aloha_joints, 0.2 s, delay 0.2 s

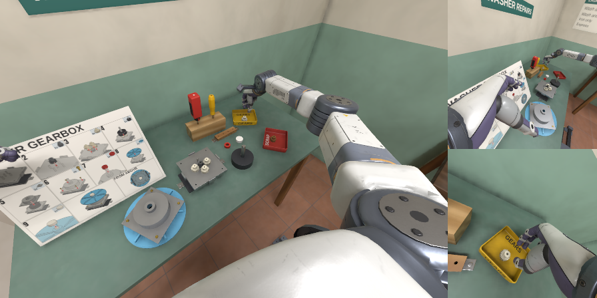R joints 73 47 -77 44 75 -46 11, 728 -503 81, 0 0 -100, 98 -20 0, 27, tips 15 26 125, 24 67 126, 6 67 125, -10 40 66, -21 39 59. L joints 48 71 -28 99 127 -73 7, 478 279 328, -32 -66 -68, -87 49 -7, 96, tips 15 12 123, 21 -106 124, 4 -106 125, -13 -107 122, -28 -104 102. Torso joints 690. Base. Head -28 48. Camera 119 -37 599, 59 -31 -74, -47 -88 0
[0.832, 1.247, -0.492, 1.727, 2.215, -1.282, 0.118, 1.00, 0.015, 0.012, 0.123, 0.021, -0.106, 0.124, 0.004, -0.106, 0.125, -0.013, -0.107, 0.122, -0.028, -0.104, 0.102, 1.275, 0.814, -1.338, 0.769, 1.302, -0.801, 0.195, 0.28, 0.015, 0.026, 0.125, 0.024, 0.067, 0.126, 0.006, 0.067, 0.125, -0.010, 0.040, 0.066, -0.021, 0.039, 0.059, 0.690, 0.000, 0.000, 0.000, -0.489, 0.840]

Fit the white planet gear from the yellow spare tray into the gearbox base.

[0.832, 1.246, -0.492, 1.726, 2.215, -1.282, 0.118, 1.00, 0.015, 0.012, 0.123, 0.021, -0.106, 0.124, 0.004, -0.106, 0.125, -0.013, -0.107, 0.122, -0.028, -0.104, 0.102, 1.239, 0.796, -1.352, 0.752, 1.349, -0.748, 0.131, 0.27, 0.015, 0.025, 0.125, 0.024, 0.068, 0.126, 0.006, 0.067, 0.125, -0.010, 0.040, 0.065, -0.021, 0.039, 0.059, 0.690, 0.000, 0.000, 0.000, -0.487, 0.840]
